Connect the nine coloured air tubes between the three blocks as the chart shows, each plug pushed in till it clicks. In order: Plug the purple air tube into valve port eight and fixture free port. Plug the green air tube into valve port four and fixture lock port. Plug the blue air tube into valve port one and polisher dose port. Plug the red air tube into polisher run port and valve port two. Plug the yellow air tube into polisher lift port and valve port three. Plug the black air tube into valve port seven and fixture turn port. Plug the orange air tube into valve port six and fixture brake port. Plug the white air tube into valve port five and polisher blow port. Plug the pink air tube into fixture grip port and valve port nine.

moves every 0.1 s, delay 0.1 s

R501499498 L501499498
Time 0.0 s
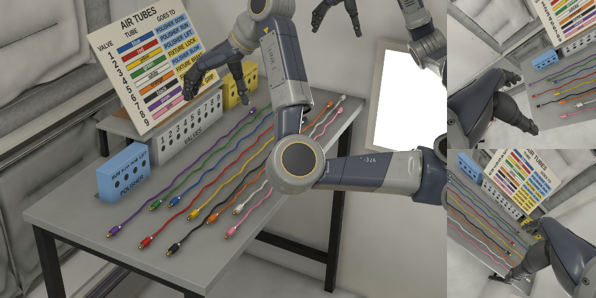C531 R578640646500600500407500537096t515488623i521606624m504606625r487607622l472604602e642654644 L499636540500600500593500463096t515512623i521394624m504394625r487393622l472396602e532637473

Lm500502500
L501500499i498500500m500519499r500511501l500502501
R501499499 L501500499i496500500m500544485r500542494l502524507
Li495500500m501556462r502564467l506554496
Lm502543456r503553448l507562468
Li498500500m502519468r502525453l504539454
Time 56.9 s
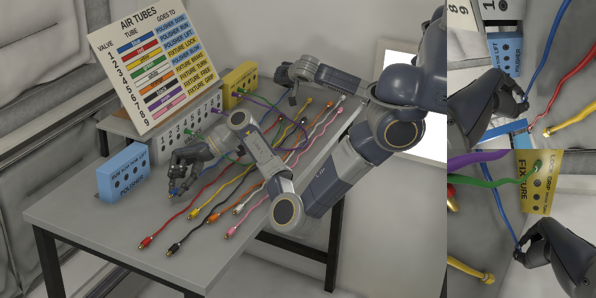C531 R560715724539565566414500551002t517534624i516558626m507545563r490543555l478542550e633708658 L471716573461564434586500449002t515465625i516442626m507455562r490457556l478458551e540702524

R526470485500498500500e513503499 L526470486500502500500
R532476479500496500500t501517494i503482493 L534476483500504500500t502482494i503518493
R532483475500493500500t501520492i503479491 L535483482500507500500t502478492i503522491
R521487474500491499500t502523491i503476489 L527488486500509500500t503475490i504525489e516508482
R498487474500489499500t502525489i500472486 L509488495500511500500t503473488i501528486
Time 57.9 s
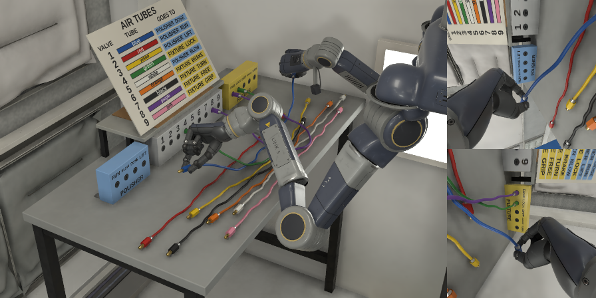C531 R552697699514564576402500518001t516535624i521558626m507545562r490543555l478542550e633707659 L477697571441564452563500422001t517465625i516442626m507455562r490457556l478458551e542702512

R460492467499485501500t504514496i498484494 L483493509501515500500t503473488i505526488
R460494466499484501500t505518494i502483494 L483495508501515500500t502470486i503530485
R461496465500484500500t505521492i504480492 L484496508500515500500t502469485i506531484
R463496465500484500500t504524490i504477490m500500501 L485496508500516501500
R464496464500484501500t504526488i504474487 L486496507501516501500t502470486i506531484
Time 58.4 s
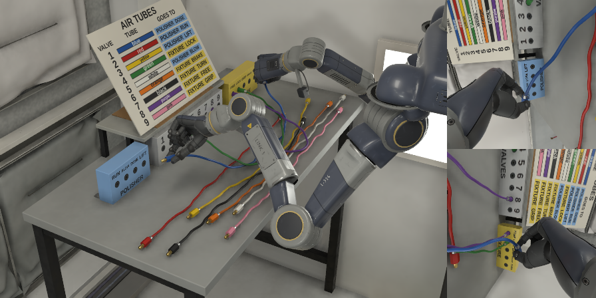C531 R531694683494564576400501491001t517535624i519558626m507545562r490543555l478542550e623703662 L468694577431565468541499409000t518464624i516442626m507455562r490457556l478458551e540699509

R465497463500484501500t505528487i502470484e480488502 L488497506501516500500e496490487
R466499462500484500500t506529487 L490498505500516500500
R466500461499484500500t506530486i506471485 L490500505500516500500
R467500460499484501500 L490501505501516500500
R468501460500484501500 L491501504501516500500
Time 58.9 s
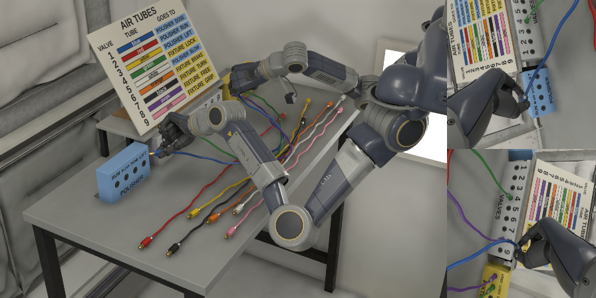C531 R509694663472565571407501462001t516535624i516557626m507545563r490543555l478542550e611696663 L461694582424565491512500401000t518464624i516442626m507455562r490457556l478458551e538694503

R469503460500483501500 L492502503500516500500
R469504460499483501500 L493504503500516500500
R470506460499484500500 L493505504501516500500t500473488i505529486
R470507460500484500500e480486492 L493507503501516500500t500476490i505526488
R471509461500484501500e481487491 L494509503500516500500t499481493i504521492
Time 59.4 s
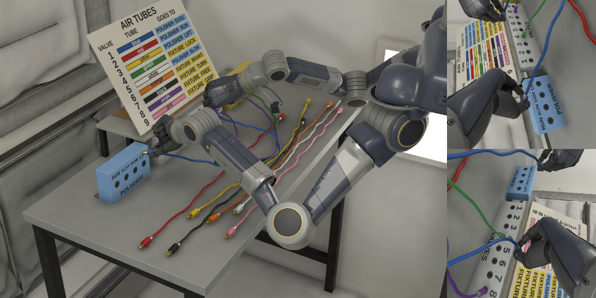C531 R489696641452565559423501436001t517535624i516557626m507545563r490543555l478542550e599691659 L456696585425565514482500402001t518464624i516442626m507455562r490457556l478458551e536690499

R473512463499484501500e482489489 L494512504500516500500t498486495i502516494
R475516466499485501500 L495515504500514500500
R477518470500487501500 L495517503500513501500t502487496i496517493
R480521474500489500500 L496520503500512501500
R483521478500491501500 L496521503500509500500t505485495i502516494
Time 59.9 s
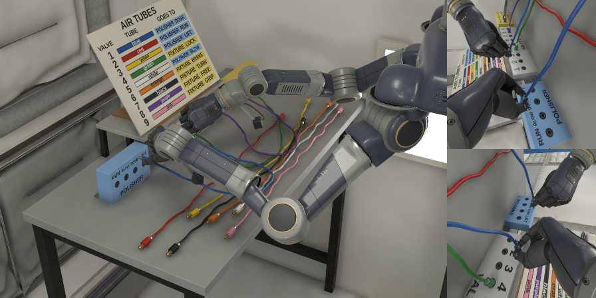C531 R473705621438565544443501418001t517535624i516557626m507545563r490543555l478542550e589685653 L453705587431564534456500410002t513465624i516442626m507455562r490457556l478458551e533689502

R488522486500493501500 L497521503500506500500e496500509
R493519493499496500500 L499518502500504500500e498500506
R498513498499498500500t502529487i505472486 L500513502
R501507500t501521492i504480492m500500499 L501507501
R502503501t500514495i502487495 L501502500
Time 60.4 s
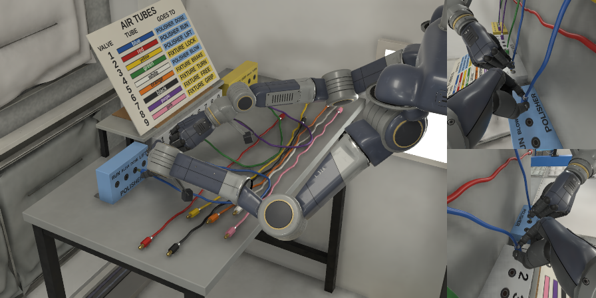C531 R467715616434565538450500413001t517535624i517557626m507545563r490543555l478542550e585683647 L451715588435565540448501414002t515465625i516442626m507455562r490457556l478458551e532690506

Ri499486494
Rt504514496i496485494
Ri501485494
hold
L502499501
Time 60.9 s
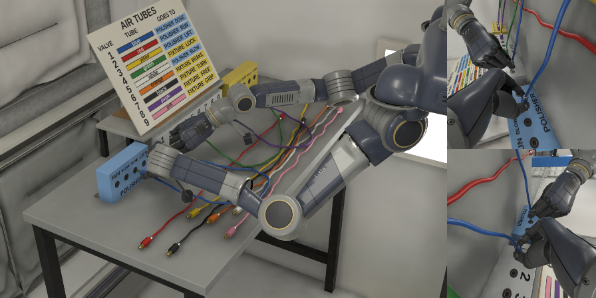C531 R467715616434565538451500413002t516534624i517558626m507545562r490543555l478542550e585684647 L451715588435565540449500414002t515465625i516442626m507455562r490457556l478458551e532690506

R502499501
L503499501
hold
hold
hold
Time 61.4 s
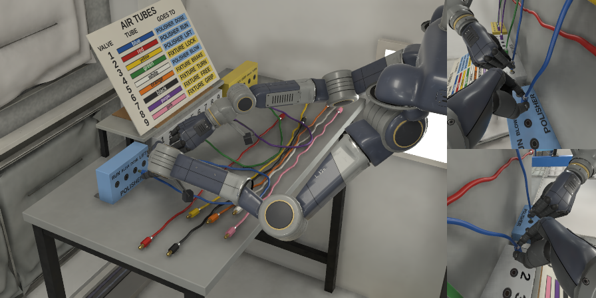C531 R467715616434565538451500413002t516534625i517557626m507545562r490543555l478542550e585684647 L451715589435565539449500414002t515465625i516442626m507455562r490457556l478458551e533690506

hold
hold
Rt503516494i501486495m500500501
hold
hold
hold
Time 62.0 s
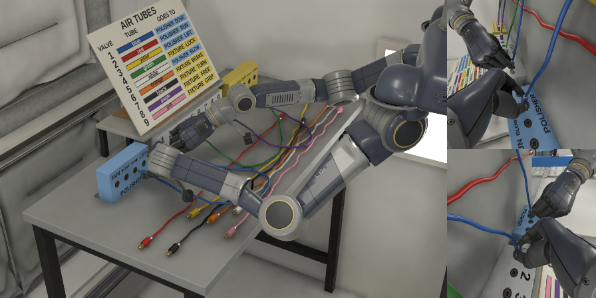C531 R467715616434565538451500413002t517535624i516558626m507545563r490543555l478542550e585684647 L451715589435565540449500414002t515465625i516442626m507455562r490457556l478458551e533690506

Rt501515495
hold
hold
hold
R502499501 L501498501
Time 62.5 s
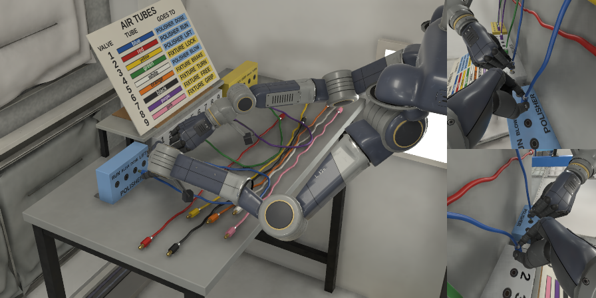C531 R467715616434565538451500413002t517535624i516558626m507545563r490543555l478542550e585684647 L451715588435565539449500414002t515465625i516442626m507455562r490457556l478458551e533690506

R501499502499499498500 L500498501
R501499503498497495500 L500499501499499499500
R500498503497496494500 L499499501
R499498502497497494500 L499499502499499499500
R499498502498498496500 L499498502
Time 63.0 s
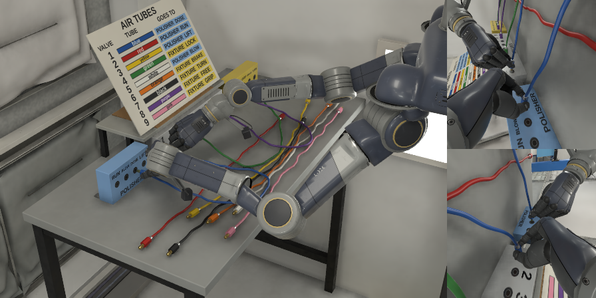C531 R466715617438571532455500411002t517535624i516558626m507545563r490543555l478542550e582680646 L450715589435566538450500414002t515465625i516442626m507455562r490457556l478458551e531689507

R499498502 L498498502t504484495i502515495
R498499502 L497498503
R497499503 L496499503
L498499502
Rt500514495
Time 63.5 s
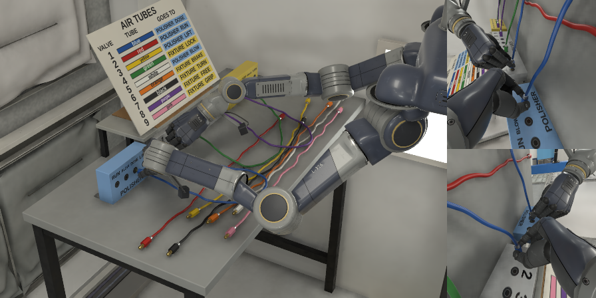C531 R465715618438572531455500410002t517535624i516558626m507545563r490543555l478542550e581679645 L448715590435566538450500414002t517464625i516441626m507455562r490457556l478458551e530688509

Rt500516494i503484494 L500499500t501482493i503519493
Rt500514495i503485495 Lt502479492i504522491
Lt502476490i505525489
R500499501i502485495 L499499500500501501500t503472487i506529486
R497499502 L496499501501504501500t503469485i506532484
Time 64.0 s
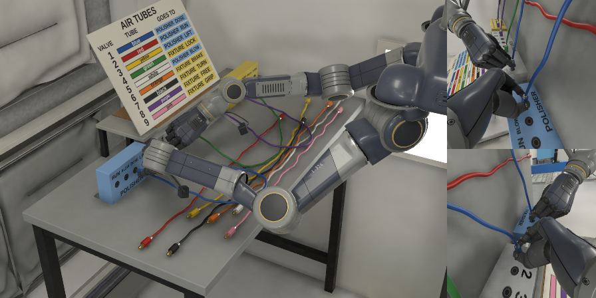C531 R465715618438572531455500411002t517535624i517558626m507545563r490543555l478542550e581679645 L448715590435566538449500414001t517464624i516441626m507455562r490457556l478458551e530688509

R494499504t500517494i502482493 L493499502501505501500
R492499506t500520492i503479491 L490498504
R492498506500501501500t501523491i504476490 L490498505t502470486
R492498508500501501500t500526489i505474488 L490498505
R491499508t500529487i506472486 L490498505
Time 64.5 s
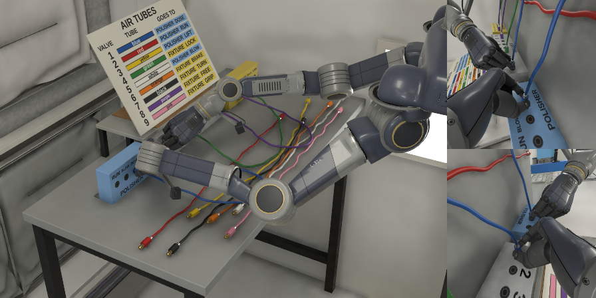C531 R463715619439573531455500411001t519535624i516557626m507545563r490543555l478542550e579677642 L446715591437566542445500417000t518463624i516441626m507455562r490457556l478458551e527685513

Rt499530486i506470485
R498500504 L496499502
R502500501t498529486 L501500500
R504500500 L503500499
R505500499 L504500499500500501500
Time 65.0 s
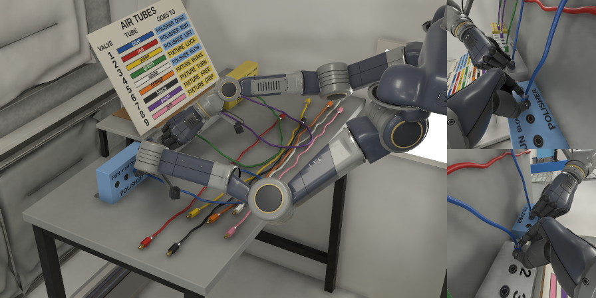C531 R462715619438572531455500411001t518536624i516558626m507545563r490543555l478542550e579676642 L445715591437565542445500417000t519463624i516441626m507455562r490457556l478458551e527685513

R503499500 L502499500
R501499501t499526489i505472487 L500499501
R500499502t498518494i504480492m500500499 L499499502
Rt497513496i503485495
Rt497515495i502483494
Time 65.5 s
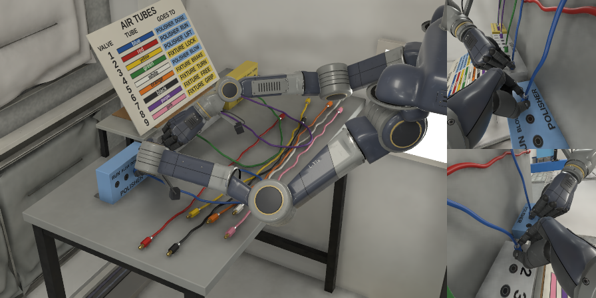C531 R462715620438572531455500411001t517535624i519558626m507545562r490543555l478542550e579677643 L445715591437565542445500417000t518463624i516441626m507455562r490457556l478458551e527685513

Rt497518493i500480492
Rt498521492i502477490m500500501
Rt499523491i503476489 L501499501
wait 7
Rt499516494i503483493 Lt501479491i504523490
Rt500505499i501495499 Lt500494498i501507498
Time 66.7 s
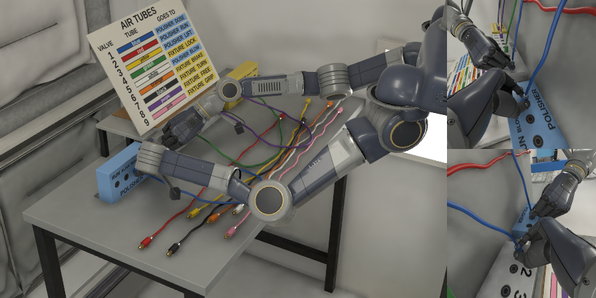C531 R462715619439573531455500411001t516535624i516558626m507545563r490543555l478542550e579677643 L445715591437565542445500417000t518463624i516441626m507455562r490457556l478458551e527685513

Rt500499500i500501500 Lt500501500i499499500
Rt500498500i500502500 L502500500t499502500i498498500
R500499501t500497500i500503500 Lt500503500i499497500
Rt500496500i499505500 Lt499504500i499496500m500500501
Rt499495500i499505499m500501503r500499502l500499501 Lt498505500i499495499m500500502r500501502l500501501
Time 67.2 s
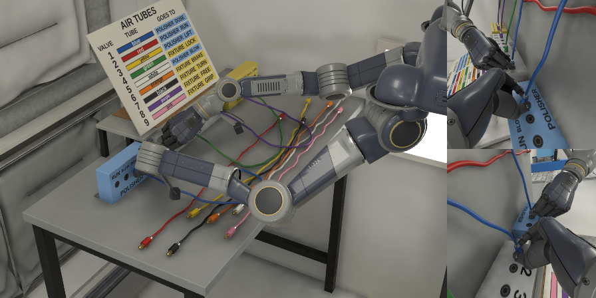C531 R462715620438572531455500411006t516532624i516561626m507545563r490543555l478542550e579677643 L445715591437565542445500417006t519467624i516438626m507455562r490457556l478458551e528686513

Rt499498500i499503499m500499506r500498506l501498505 Lt497503500i499497499m500501507r500502506l501502505
Rm500497506r500496506l501497505 Li500499499m499501505r500502504l500502504
Rm499498506r500498506l501498506 Lm499501507r500502507l501502506
Ri500499500m499501504r500500504l500500503 Lt499500500i500501500m499499504
R503498500m499501504r500501503l500500503 L501498501r500501505l501500504
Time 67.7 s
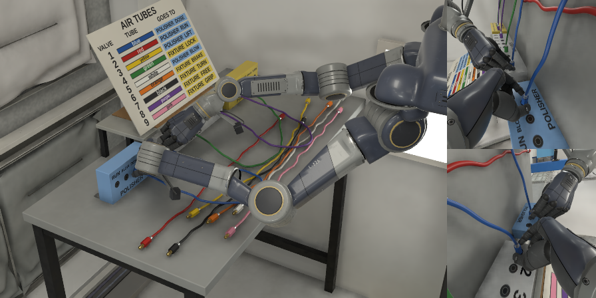C531 R462715620438572531455500411010t515529624i515565625m507543570r490540562l479539556e579677643 L445715591437565542445500417010t516471624i515435625m506456570r490460562l479461556e528686512

R504494499r500500502 L501494500m500500502l500500502
R507487498m500500502r500500502l500500502 L505487498m500500502
R510481499500501500500 L509481495500499500500
R516478501501505501500m500500501 L511479491500496500500m500500502
R521478505501509502500 L511480487500492500500
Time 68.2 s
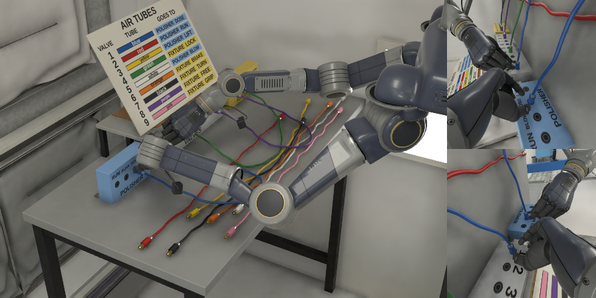C531 R466708619439572534452500412010t515529624i515564625m506544574r490541566l478539559e581677647 L448708589436565540447500415010t515471624i515435626m506456573r490460566l479461559e529686508

R525482510502513502500 L510485484500487500500
R527487515502516502500 L508489482500484500500
R526490518502518503500 L506492481500483500500e513506482
R525492519502519503500 L505494482500483500500e512504484
R525493520502520503500 L504495482500482500500
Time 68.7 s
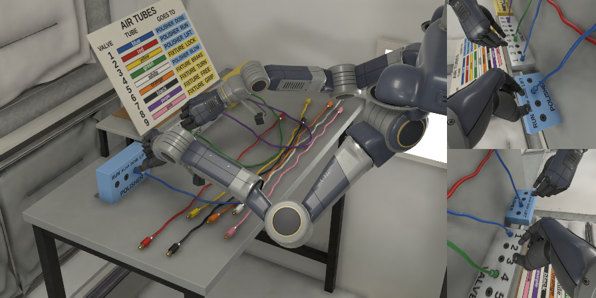C531 R478701626447568551431500428009t515529624i515564625m506544574r490541566l478539559e588682654 L450703579427565522471500404010t515471624i515435626m506456574r490460566l479461559e535689500

R525494520501520503500 L504496482500482500500
R526496520501520502500 L504497482500482501500
R526497520501520502500 L505497482499482501500
R526498520501520501500 L505497482499482500500
R526499520501520501500 L505498481500482500500
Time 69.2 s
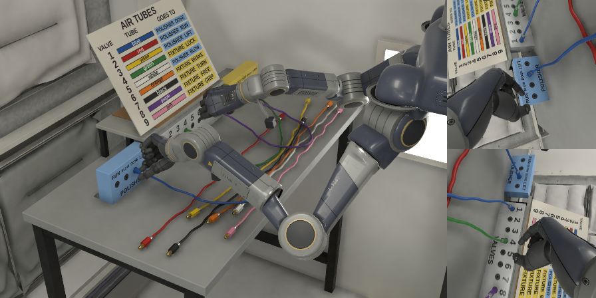C531 R493698637466564568410497458009t515529624i515564625m506544574r490541566l478539559e594690654 L451701568424564497504500400010t515471624i515435626m506456574r490460566l479461559e541693495

R526500520500520501500e503504499 L504499481500482500500
R526501520500519500500 L504499481500482500500
R526503520500519500500 L504500481500482500500
R526505520500520500500 L504501481500482500500
R526506520500520499500 L504502481499482500500
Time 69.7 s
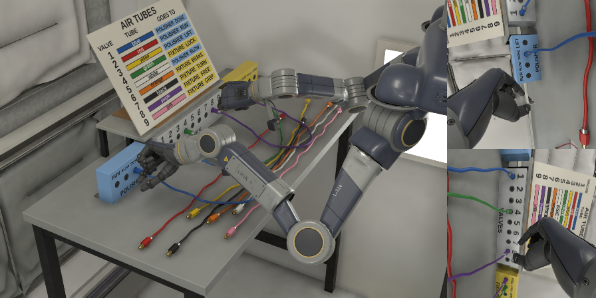C531 R508699648491564576400494493009t515529624i515564625m506544574r490541566l478539559e597693654 L453701556429565472538500407010t515471624i515435626m506456574r490460566l479461559e546699497

R526507520500520498500 L504503481499482500500
R526508521500520499500 L504505481500482501500
R525511521500519499500 L504507481500482501500e503505507
R525515521500519498500 L504511481499482500500
R525518521499519498500 L504516481499482500500
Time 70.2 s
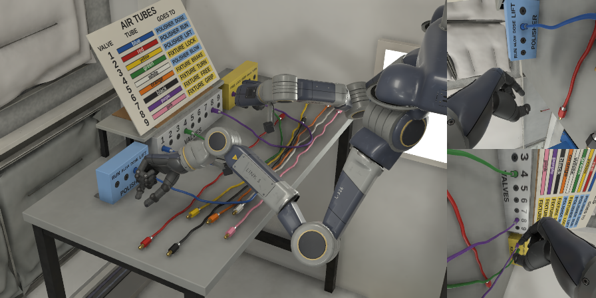C531 R523704658520565574404496529009t515529624i515564625m506544574r490541566l478539559e600697652 L454705544443564449567501425010t515471624i515435626m506456574r490460566l479461559e549703501

R524523520499518497500 L503520482500483500500
R522524519500517497500 L503522483500485500500
R517519514500512498500 L502517488499489500500
R511512508500507499500 L502511493499493500500
R506505504500504500500 L502504497
